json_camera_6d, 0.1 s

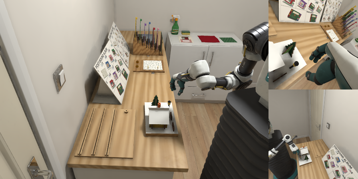R 232 7 1097, -3 79 61, -48 -54 68, 32, tips 15 23 124, 24 71 126, 7 70 125, -10 41 66, -21 39 60. Base. Camera 810, 0 -82 -57
{"arm": {"position": [0.232, 0.007, 1.097], "rotation": [-0.874, 0.278, -0.398, -0.485, -0.545, 0.684], "gripper": 0.032, "thumb": [0.015, 0.023, 0.124], "index": [0.024, 0.071, 0.126], "middle": [0.007, 0.070, 0.125], "ring": [-0.010, 0.041, 0.066], "little": [-0.021, 0.039, 0.060]}, "base": [0.000, 0.000, 0.000]}

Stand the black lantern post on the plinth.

{"done": true}
